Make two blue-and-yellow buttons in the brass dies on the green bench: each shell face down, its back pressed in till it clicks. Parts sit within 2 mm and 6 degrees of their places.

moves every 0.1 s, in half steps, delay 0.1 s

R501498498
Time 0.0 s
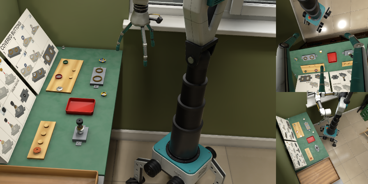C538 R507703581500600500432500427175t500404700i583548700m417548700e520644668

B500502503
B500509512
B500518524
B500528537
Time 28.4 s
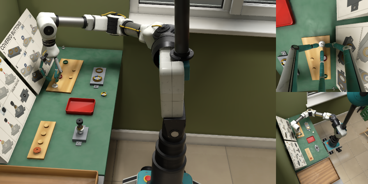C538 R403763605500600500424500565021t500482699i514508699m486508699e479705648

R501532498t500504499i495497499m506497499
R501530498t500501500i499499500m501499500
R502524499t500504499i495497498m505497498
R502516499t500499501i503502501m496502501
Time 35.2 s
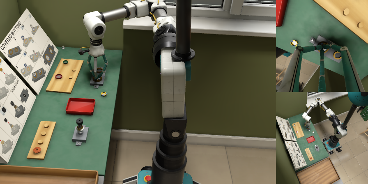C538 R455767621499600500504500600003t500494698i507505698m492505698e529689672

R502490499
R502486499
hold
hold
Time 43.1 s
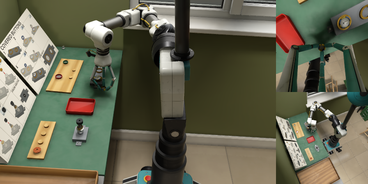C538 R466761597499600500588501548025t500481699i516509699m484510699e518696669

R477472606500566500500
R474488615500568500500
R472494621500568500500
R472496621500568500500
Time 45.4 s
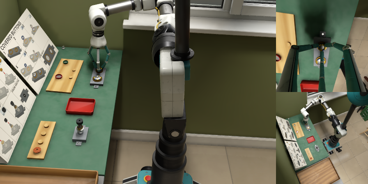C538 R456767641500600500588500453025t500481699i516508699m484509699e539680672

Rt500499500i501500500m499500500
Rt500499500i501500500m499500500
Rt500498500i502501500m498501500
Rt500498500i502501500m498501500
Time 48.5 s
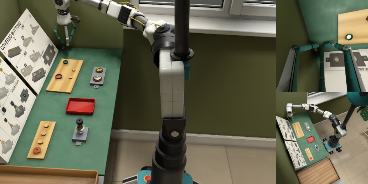C538 R404758690499599515427509432026t500481700i517510700m483510699e493698659

R466524540506530508500
R480518526505516504500
R492510512
hold
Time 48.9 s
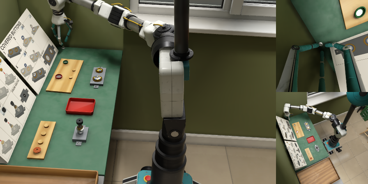C538 R397763699499598518413508452026t500481700i517510700m483510699e482696653

hold
R501496498501500502500
hold
R503496497
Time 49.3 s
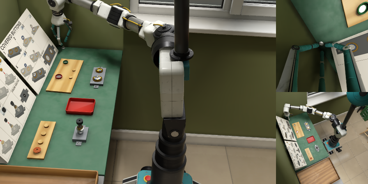C538 R396763699498598519413508452026t500481700i517510700m483510699e482696653

hold
hold
hold
R504506501t500502499i498498499m501499499
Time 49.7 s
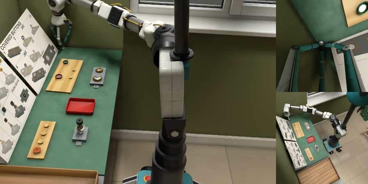C538 R396763699498598519412507452026t500481700i517510700m483510699e483697653

R505518505502502499500t500506498i492495497m506496498
R504526507504504499500t500502500i498499500m501499501
R504528507t500501500i498499500m501500500
R505528505t500504499i496498499m505498499
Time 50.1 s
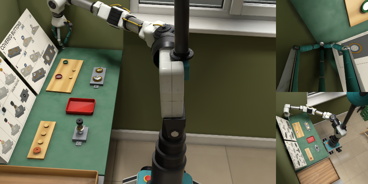C538 R396767701499598520412509454019t500484699i513507699m486508699e482698652

R505528505t500500501i501501501m500500501
R503522503t500498501m498501501
R503516503
hold
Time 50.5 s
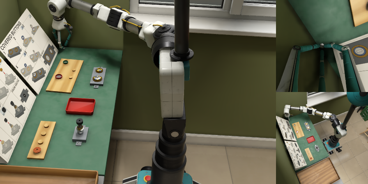C538 R396771702499598521412509454020t500484699i513508700m486508699e481699652

R504504501
hold
Rt500503500i497498500m502499500
Rt500505500i495497500m504498500
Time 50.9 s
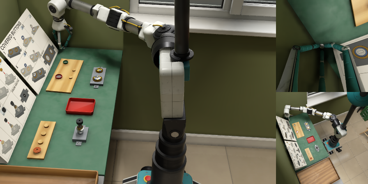C538 R396772702499598521412509454020t500484699i514508700m486508699e481699651

Rt500505500i495497500m504498500
Rt500505500i495497500m504498500
Rt500505500i495497500m504497500
Rt500501500i495497500m500499500
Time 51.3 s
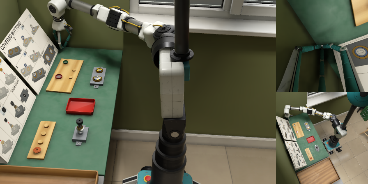C538 R396772702499598521412509454008t500490700i508504700m490506700e481699651

Rt500502499i497498499m503498499
Rt500506497i493496496m508495496
Ri494497497
Ri495499498m509495497
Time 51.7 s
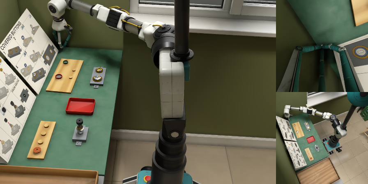C538 R396772702499598521412509454004t500492699i505502699m490506699e481699651

Rm507495498
Rt500504499i494499498
hold
hold
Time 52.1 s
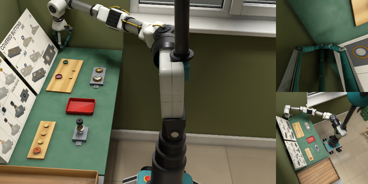C538 R396772702499598521412509454004t500492699i505502699m490506700e481699651

R505486495
R507474491
R505452483
R508434471i494500498m508494497
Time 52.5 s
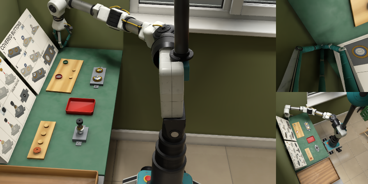C538 R397770701499598521412509454004t500492699i505502699m490506700e481699652

R520422452500494500500
R537420436500488500500
R563438424498480499500
R583462417498472499500
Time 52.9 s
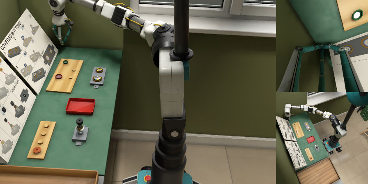C538 R399759694498598521413508451004t500492699i505503699m490506700e487698656

R599484414497468497500
R605494413497466497500
R606498411497466497500
R603498413496466499500
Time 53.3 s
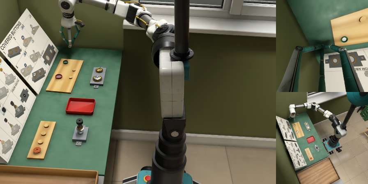C538 R414756680494598520423509436004t500492699i505503699m490506700e505698665

R603498413496466499500i495501498m508494496
R603498413497468497500
R603498413497468497500
R603498413497466497500
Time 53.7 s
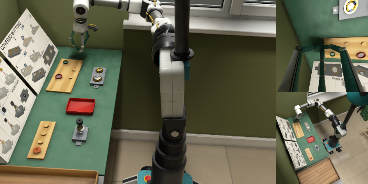C538 R430756666491598519437509423004t500492699i505503699m490506699e522692671

R603498413498466499500
R603500413498466499500
R601506414498466499500
R596514419498468499500
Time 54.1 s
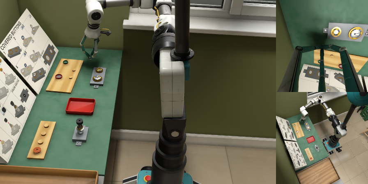C538 R446756652487598517453509412004t500492699i505503699m490506699e537681672

R573524440498474499500
R546530461498482499500
R522528479
R509522490500494500500
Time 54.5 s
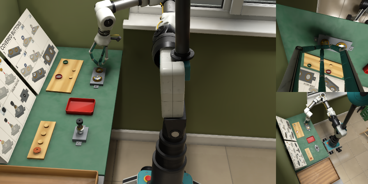C538 R457760642485598515466509407004t500492699i505503699m490506699e545672671

hold
R502504499500498500500
hold
hold
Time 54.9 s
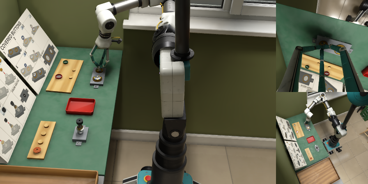C538 R458762642485598514467509406001t500494698i504504698m492503698e546672671

Ri496495498m504499499
hold
Rt500502501i499497501m501501502
hold
Rt500503501i498498501m503500501
Rt500504500m505498500
Rt500505498i494495497m506497498
Rt500506497i492494496m507496497
Rt500506498m507496497
hold
R500494500495500496500t500503499i496497498m504498498
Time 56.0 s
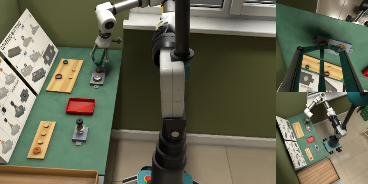C538 R458763642485598514467509406000t500495700i504503700m494503700e546672671

R499490502490498493500t500494499i505502499m496503499
R496488505481496486500t500487499i511505499m490506499
R493488509474494482500t500487500i512506500m490506500
R491490510467492478500
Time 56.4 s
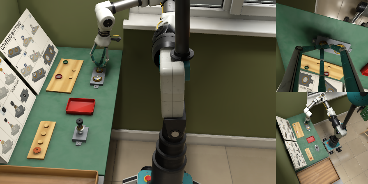C538 R458762642488599509468505405010t500488699i509505699m490505699e546672671

R490492514465492476500
R490494514463492475500m499501500
R490494514463492477500
R488494513462492479500
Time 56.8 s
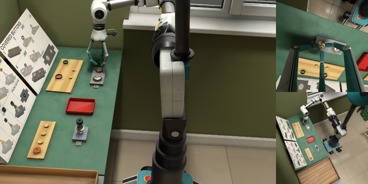C538 R457761643501599490472490404026t500481699i517510700m484509699e542676672

R490496514464492480500
R490496512472494482500
R491498510481496486500
R494496507488498492500
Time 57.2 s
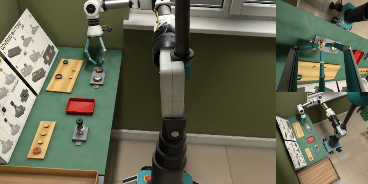C538 R456760645515594468474473407026t500481699i517510700m483510699e534685672

R496496505
R499496504
hold
hold
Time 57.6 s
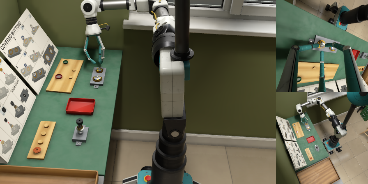C538 R455760645517592464474469409026t500481699i517510700m483510699e532687672

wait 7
R502498501
hold
hold
hold
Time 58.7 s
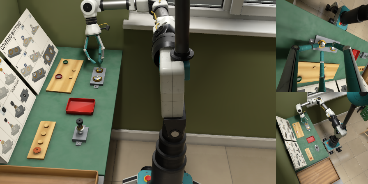C538 R455760646517592464474469408026t500481699i517510700m483510699e532687672

R502504494501496498500t500502500i498499500m501499500
R503512490499494496500i497499499m502499499
R503518488499492496500t500506498i492496497m507496498
R505520489t500501500i500499500m500500501
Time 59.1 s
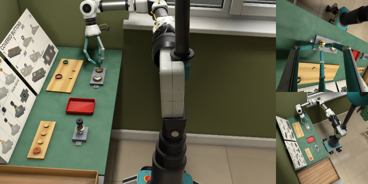C538 R455761645519592464475469408022t500483699i514509699m485509699e531688672

R507520490501496498500t500503499i497498499m503498499
R507520490t500499501i502501502m499500501
R507516491t500501500i498499500m503498499
R504512493t500503499i495497499m506497499
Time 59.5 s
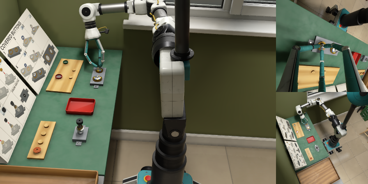C538 R456765644521591465477470408017t500485699i512507699m487507699e530689672

Rt500500501i501501501m499501501
Ri503502501
R503498497t500498501
Rt500503500i497498500m502499500
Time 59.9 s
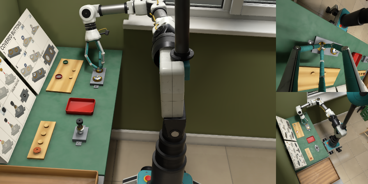C538 R456767643521591465477470407018t500485700i513508700m487508700e530690672

Rt500506500m505497500
Ri496497500
Rt500506500i496497500m504498500
Rt500506500i496498500m505497500
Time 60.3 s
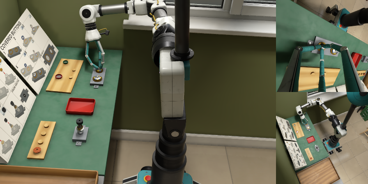C538 R456767643521591465477470407007t500491700i509505700m491505700e530690672

Rt500502499i498500499m502499499
Rt500506497i493497497m506497497
Rt500506497i492496497m507496497
hold
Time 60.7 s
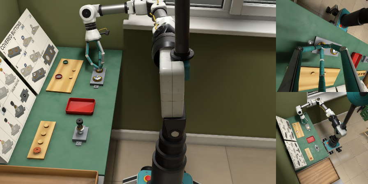C538 R456766643521591465477470407004t500492700i508504699m492504699e530690672

Rm507497498
hold
hold
R501494496
R501490496
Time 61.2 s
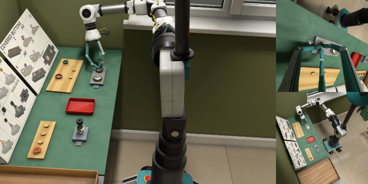C538 R456766643521591465477470407004t500492700i508503699m493504699e530690672

R501486496501498502500
R503484497503498503500
R504484495510494509500
R506484493517492513500
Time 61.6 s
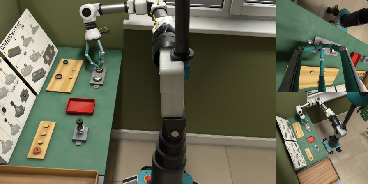C538 R456765643520592467479471407003t500493699i508504700m492504700e531688672

R507486490524488519500
R508486488527488522500
R508490486529486523500
R508492488529486523500
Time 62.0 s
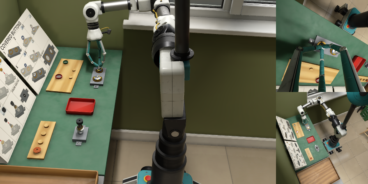C538 R456763643511598482488484402003t500493699i508504700m492504700e536683672

R508494488528488520500t500504499m508497497
R507494490524490517500
R504496493518492511500
R504496495510494507500
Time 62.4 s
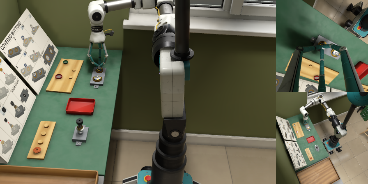C538 R456763642502600497495497400003t500493699i508504700m493504699e539679672

hold
hold
R502498499502500501500
hold
